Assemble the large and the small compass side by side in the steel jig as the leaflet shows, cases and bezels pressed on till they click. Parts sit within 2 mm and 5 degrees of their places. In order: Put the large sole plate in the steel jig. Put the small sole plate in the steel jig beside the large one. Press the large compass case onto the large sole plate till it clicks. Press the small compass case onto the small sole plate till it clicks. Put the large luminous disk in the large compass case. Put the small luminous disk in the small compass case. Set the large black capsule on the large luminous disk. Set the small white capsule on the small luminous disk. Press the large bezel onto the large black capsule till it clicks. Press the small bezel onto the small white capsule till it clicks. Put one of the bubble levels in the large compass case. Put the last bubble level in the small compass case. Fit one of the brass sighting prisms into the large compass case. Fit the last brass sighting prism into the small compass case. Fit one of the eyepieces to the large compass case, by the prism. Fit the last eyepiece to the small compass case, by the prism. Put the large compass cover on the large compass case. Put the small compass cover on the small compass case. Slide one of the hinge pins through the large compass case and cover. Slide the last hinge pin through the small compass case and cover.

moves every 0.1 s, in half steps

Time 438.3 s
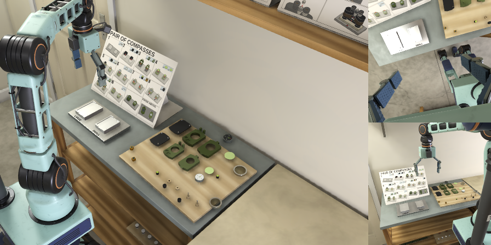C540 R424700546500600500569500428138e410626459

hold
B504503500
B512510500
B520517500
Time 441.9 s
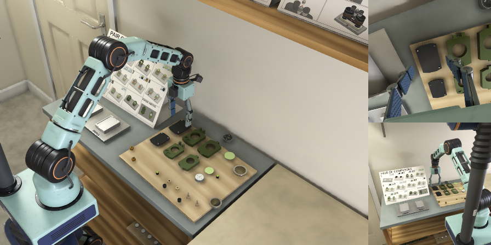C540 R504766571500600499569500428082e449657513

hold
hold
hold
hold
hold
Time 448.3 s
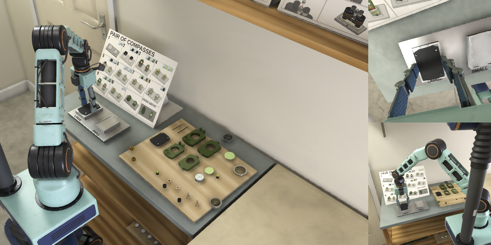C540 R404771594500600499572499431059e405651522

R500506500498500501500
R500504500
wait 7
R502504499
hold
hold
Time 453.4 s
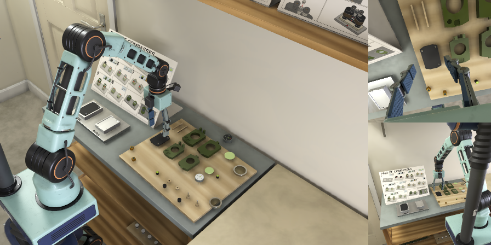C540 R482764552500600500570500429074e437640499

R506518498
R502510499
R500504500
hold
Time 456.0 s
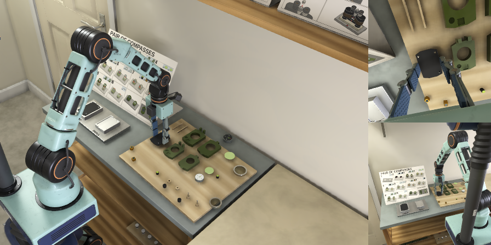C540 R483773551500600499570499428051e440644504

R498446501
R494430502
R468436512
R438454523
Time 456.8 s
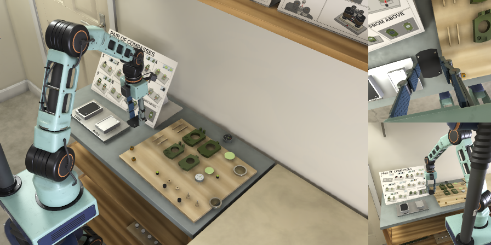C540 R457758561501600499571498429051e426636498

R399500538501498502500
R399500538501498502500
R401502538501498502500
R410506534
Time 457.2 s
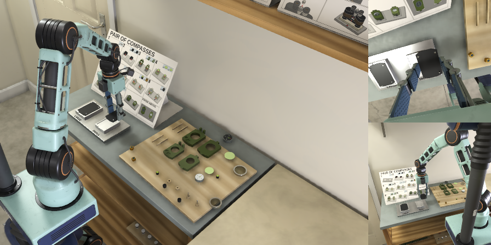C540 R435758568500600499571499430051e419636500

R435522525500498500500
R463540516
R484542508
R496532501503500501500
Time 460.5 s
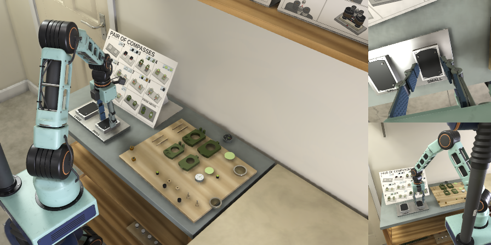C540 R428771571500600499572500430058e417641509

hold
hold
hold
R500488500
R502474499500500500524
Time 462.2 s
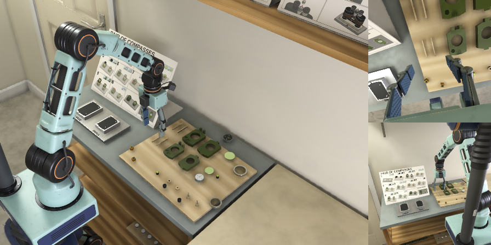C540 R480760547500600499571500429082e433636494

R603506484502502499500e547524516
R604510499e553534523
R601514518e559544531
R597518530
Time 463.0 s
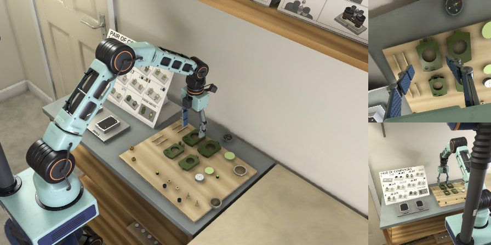C540 R517766555499600499570500428082e456655506

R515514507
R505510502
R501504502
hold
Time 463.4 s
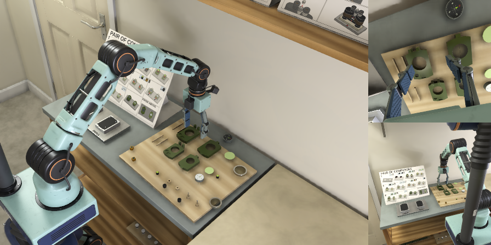C540 R519768555500600500570500428082e457657507

hold
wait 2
R500500500500496500537
R498500501500490500500
R499502503500482500500
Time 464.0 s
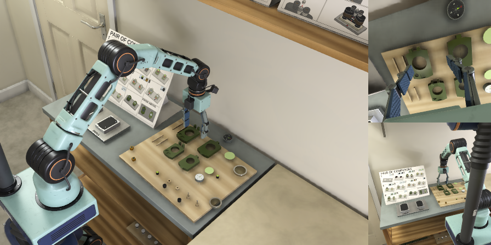C540 R518768555500600500572500431090e457657507

R497502503500474500500
R496502501500470500500
R497500503500470500500
R497500503500470500500
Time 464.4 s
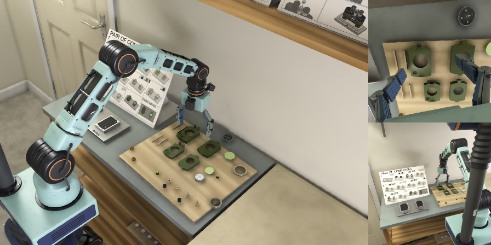C540 R518768556500600500585500448119e458657506

R497502503500470500500
R497502503500470500500
R497502503500468500500
R495502504500468500500
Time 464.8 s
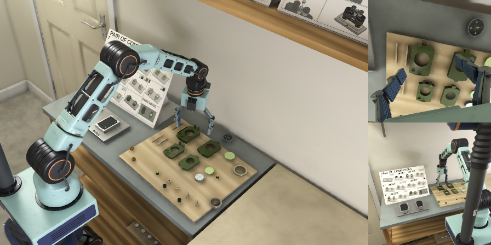C540 R517768557500600500595500470119e459657505

R495500504500470500500
R497500503500470500500
R496502501500470500500
R495502504500470500500
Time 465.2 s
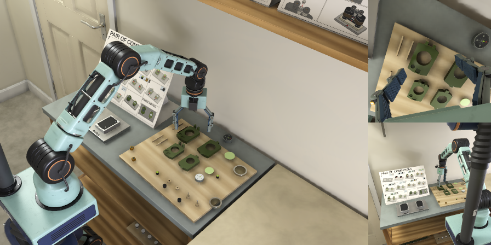C540 R516769558500600500600500493119e460656504

R495500504498470501500
R497500503498470501500
R497502503500470500500
R497502503500470500500
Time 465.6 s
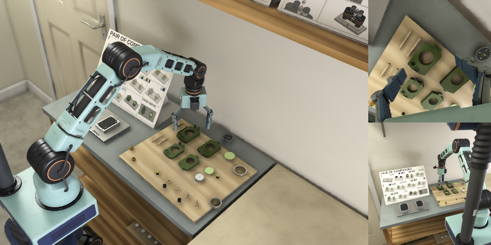C540 R515769558500600499599500517119e461657503

R495502504500470500500
R497502503500470500500
R497500503500468500500
R496500501500470500500
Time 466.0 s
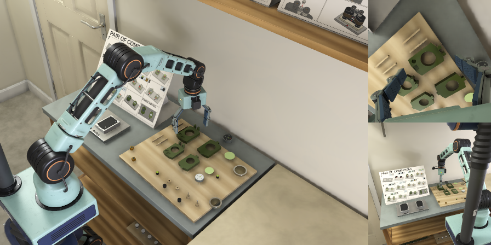C540 R514769559500600499592501540119e462657502

R497502503500470500500
R495502504500470500500
R495500504500472500500
R497500503500476500500
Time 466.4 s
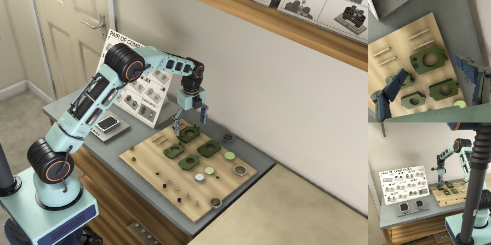C540 R513769560500600499580501560119e463657501

R498500501500480500500
R498502501500486500500
R498500501500492500500
hold
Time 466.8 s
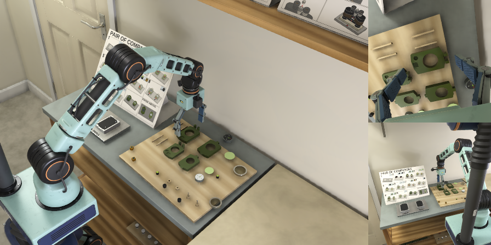C540 R513770560500600499573501569119e463657500

hold
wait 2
R501500502500498500500
hold
R500500500
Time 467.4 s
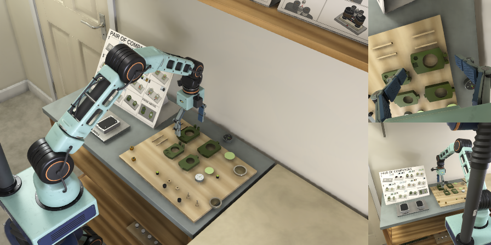C540 R513770560500600499572501569119e464657501

hold
R500502500500500500489
R500512500
R500524500
R499534503
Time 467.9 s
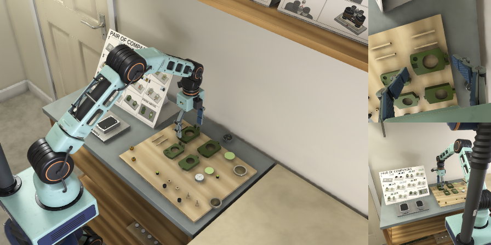C540 R513772560500600499572501569108e464658501

R498534501
R500524500
R502514499
hold
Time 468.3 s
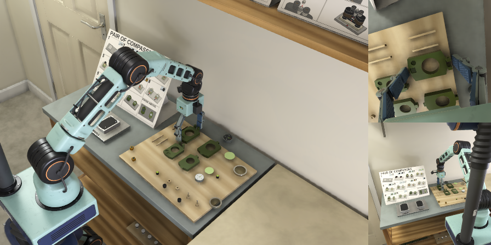C540 R513778560500600499572501569108e466661502

R500502500
R500500500500500500477
hold
hold
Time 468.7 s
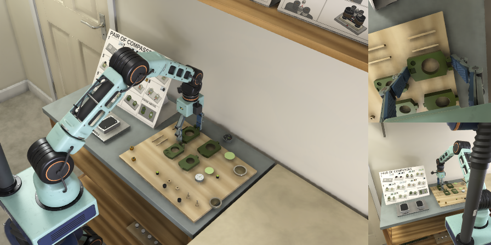C540 R513778560500600499572501569096e466661503

hold
hold
hold
hold
hold
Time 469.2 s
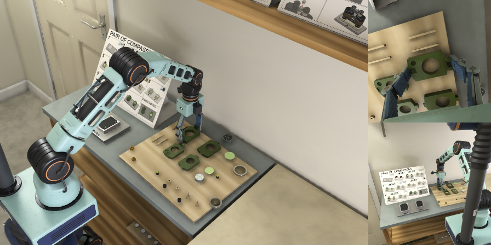C540 R513778560500600499572501569096e466661503

R500488500
R497472499
R493450494
R485436484
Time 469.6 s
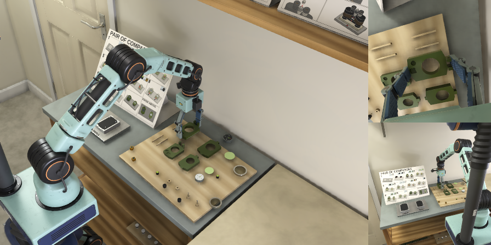C540 R512770560500600500572500569096e464658501

R461454459
R438480433
R430496422
R430498422
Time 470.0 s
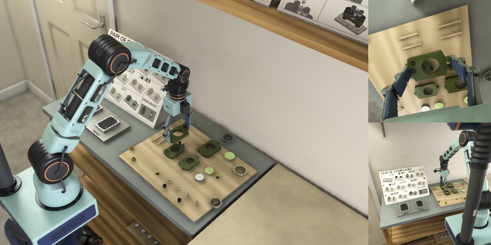C540 R499766545501600500572500569096e455645491

R429500424
R428500422
R428500422
R430500424
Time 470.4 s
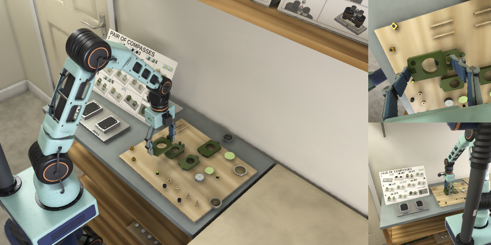C540 R483766527500600500572500569096e443635481

R431500426
R438504432
R453518449
R474532471
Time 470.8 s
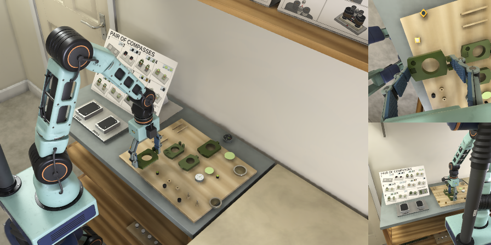C540 R472768514500600500572500569096e434630473

R489538487
R497536497
R500526500
R500518500
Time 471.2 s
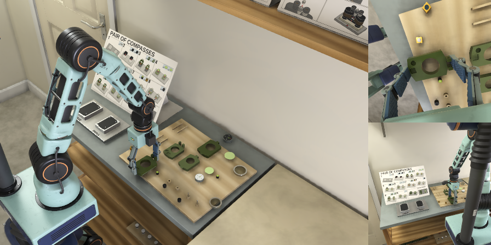C540 R471775513500600499572501569096e438632476

R500514500
R500510500
hold
hold
hold
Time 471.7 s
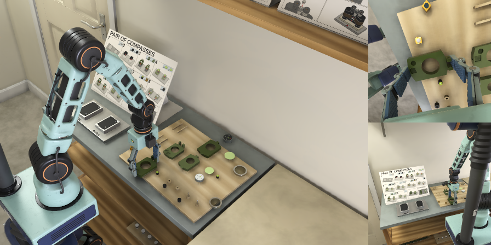C540 R471777513500600499572501569096e440633478

R500500500500500500510
R500500500500500500509
hold
hold
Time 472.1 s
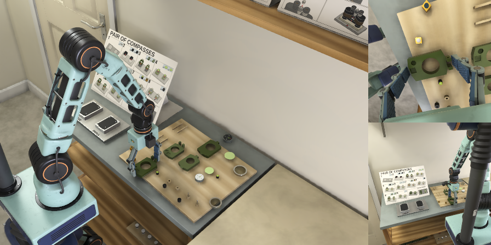C540 R471777513500600499572501569105e440633478

hold
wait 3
R500488500
R500474500500502500477
R500450500500504500500
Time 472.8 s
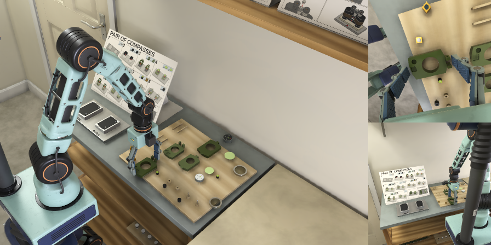C540 R471774513500600499572501569105e438632476

R500436500500510500500
R500454500500520500500
R500484500501530502500
R500498500501536502500
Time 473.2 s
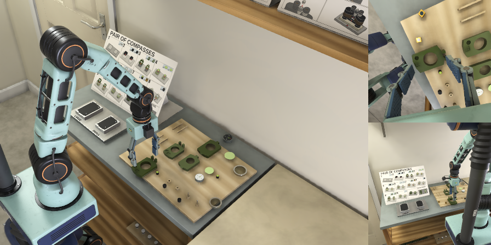C540 R471765513500600500582500558082e430629472

R500500500500536500500
R498500501500536500500
R500500500500536500500
R499500498500536500500
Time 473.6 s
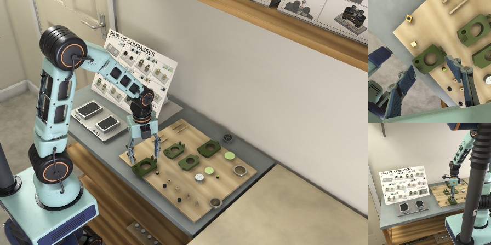C540 R471765513500600500594500533082e430629472

R499500498500536500500
R500500500500536500500
R500500500500536500500
R498500501500534500500
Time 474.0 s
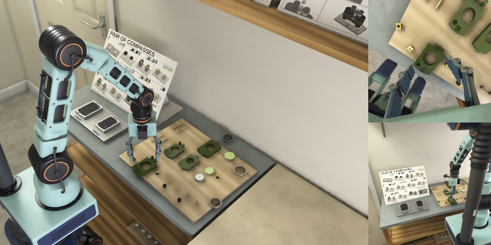C540 R471765513500600500600500505082e429628473

R498500501500534500500
R500500500500536500500
R500500500500536500500
R500500500500536500500
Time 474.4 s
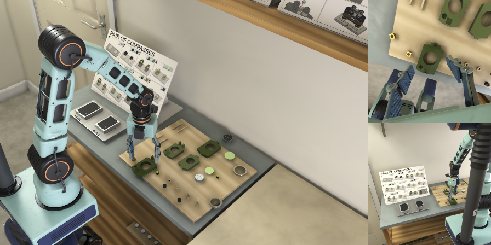C540 R471765513500600500598500478082e429628473

R500500500500536500500
R500500500500536500500
R500500500500536500500
R500500500500534500500
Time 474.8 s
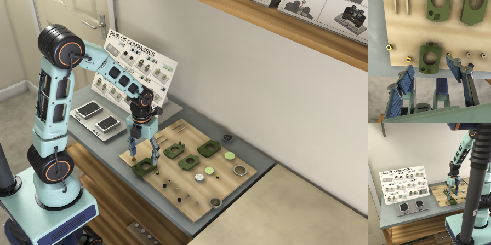C540 R471765513500600500587500452082e428628474

R500500500500534500500
R498500501500532500500
R498502501500526500500
R500506500500518500500
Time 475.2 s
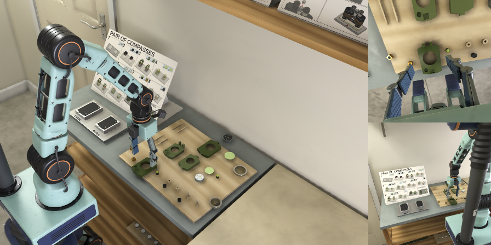C540 R471765513500600500573500432082e428628474

R500510500500512500500
R500510500500506500500
R500510500
hold
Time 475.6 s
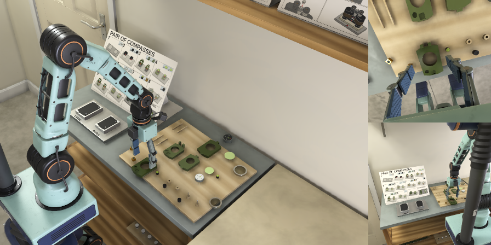C540 R471767513500600500569500428082e429629476

R500502500500500500500
hold
hold
hold
R502512499500500500489
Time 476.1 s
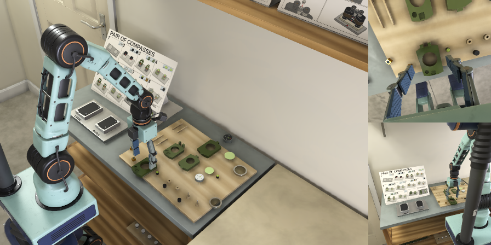C540 R471768513500600500569500428082e430629476

R501526497
R501534497
R502534499
R502524499
